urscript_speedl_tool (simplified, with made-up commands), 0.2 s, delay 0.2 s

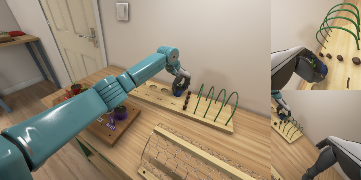R 446 179 102, 0 100 0, 46 0 89, 96, tips 15 -12 123, 21 106 124, 4 106 125. L 228 362 480, 0 100 0, -90 0 -43, 43, tips 15 -17 124, 24 -74 125, 6 -75 125. Base. Head 27 37. Camera 418, 0 61 79, 100 0 0

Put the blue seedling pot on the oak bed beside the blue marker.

right: speedl(in_tool([0.000, 0.000, 0.000, 0.00, 0.00, 0.00]), a=5)
right: rq_move(0)
right: set_thumb([0.000, 0.000, 0.000])
right: set_index([0.000, 0.000, 0.000])
right: set_middle([0.000, 0.000, 0.000])
left: speedl(in_tool([-0.026, 0.089, -0.068, -0.01, 0.00, 0.04]), a=5)
left: rq_move(183)
left: set_thumb([0.000, 0.000, 0.000])
left: set_index([0.000, 0.000, 0.000])
left: set_middle([0.000, 0.000, 0.000])
set_base([0.000, 0.000, 0.00])
set_head([0.00, 0.00])
